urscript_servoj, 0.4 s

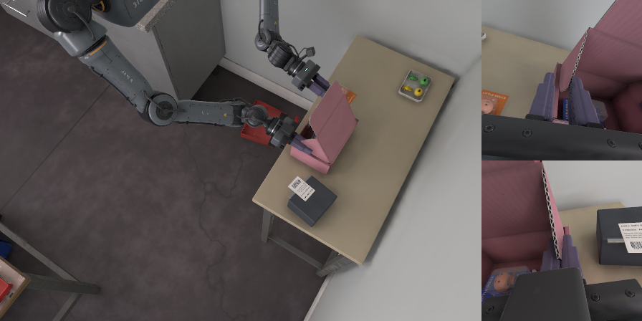R joints 36 4 -86 51 51 -26 51, 653 -13 890, 99 6 -16, 6 -100 2, 6. L joints 30 37 -80 89 48 -32 -125, 599 188 923, 97 -3 -25, 1 -99 14, 22. Torso joints 515. Base. Camera 788 -528 2040, -24 28 -93, 82 58 -4
servoj([0.6221, 0.0717, -1.5030, 0.8826, 0.8925, -0.4571, 0.8898]) # right
rq_move(238) # right
servoj([0.5169, 0.6486, -1.3898, 1.5606, 0.8331, -0.5633, -2.1740]) # left
rq_move(194) # left
set_torso([0.515])
set_base([0.000, 0.000, 0.0000])

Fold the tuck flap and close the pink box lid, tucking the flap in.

servoj([0.6221, 0.0705, -1.5035, 0.8793, 0.8943, -0.4546, 0.8906]) # right
rq_move(254) # right
servoj([0.5021, 0.8179, -1.0903, 1.9024, 0.3649, -0.8957, -1.6572]) # left
rq_move(119) # left
set_base([0.000, 0.000, 0.0002])
